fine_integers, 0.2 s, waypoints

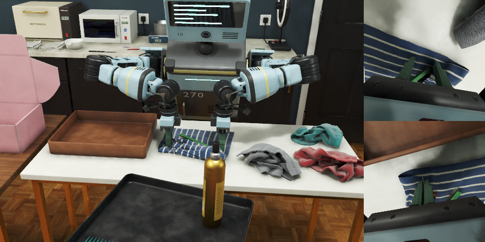R 483 -120 820, 1 1 -100, -100 0 -1, 2. L 489 80 827, 1 0 -100, 100 0 1, 46. Base. Camera 1674 38 1477, -90 -8 -43, -9 100 1
48335,-12020,81965,-22091,22179,28,250,48884,8003,82746,22173,22186,95,4588,0,0,0

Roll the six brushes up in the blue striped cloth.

48501,-12105,82444,-22109,22194,9,380,48880,8050,83211,22189,22193,93,4588,4,-1,0
